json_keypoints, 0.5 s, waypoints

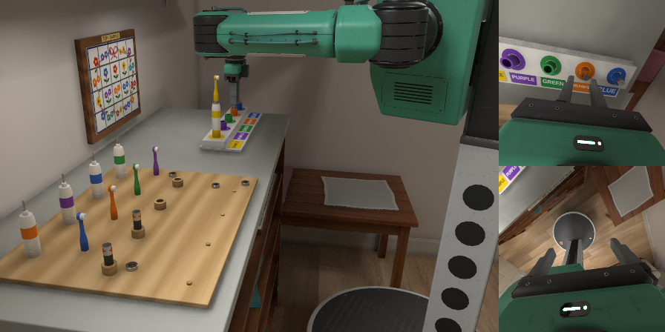R 302 -159 336, 0 0 -100, 0 -100 0, 110. L 641 -30 86, 1 -2 -100, 38 -93 2, 31. Base. Camera -154 1152 426, 49 -79 -38, -85 -53 2
{"right": {"points": [302.7, -159.6, 456.0, 302.5, -94.5, 336.0, 302.5, -224.5, 336.0]}, "left": {"points": [639.8, -28.6, 206.2, 650.7, -54.3, 86.7, 631.4, -6.7, 85.8]}, "base": [0.0, 0.0, 0.000]}

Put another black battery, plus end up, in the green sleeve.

{"right": {"points": [302.2, -158.1, 456.3, 302.0, -93.2, 336.3, 302.0, -223.2, 336.3]}, "left": {"points": [562.0, 85.9, 266.1, 572.8, 60.2, 146.6, 553.4, 107.7, 145.6]}, "base": [-0.1, 0.1, 0.000]}
